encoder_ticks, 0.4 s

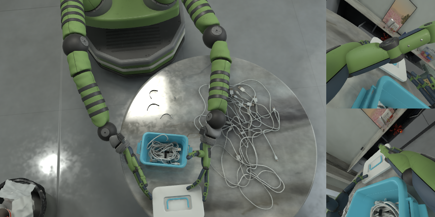R joints -5 81 9 36 69 22 -19, 949 95 538, 17 96 -23, 97 -20 -14, 30, tips 62 122 85, 27 162 112, 4 173 119. L joints 27 84 73 40 122 -25 -141, 980 179 525, 33 -85 -42, -92 -39 7, 110, tips 144 -20 46, 23 -111 144, 12 -178 112. Torso joints 19. Camera 1185 122 1777, -36 1 -93, 9 100 -3
1988,2966,2154,2454,2834,2295,1835,30,62,122,85,27,162,112,4,173,119,2350,3006,2883,2507,3438,1763,447,110,144,-20,46,23,-111,144,12,-178,112,19

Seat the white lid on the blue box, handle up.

1980,2862,2163,2563,2831,2272,1846,27,63,122,84,28,162,112,6,167,126,2364,2926,2854,2586,3420,1754,548,92,144,-20,45,23,-110,144,-3,-165,128,19
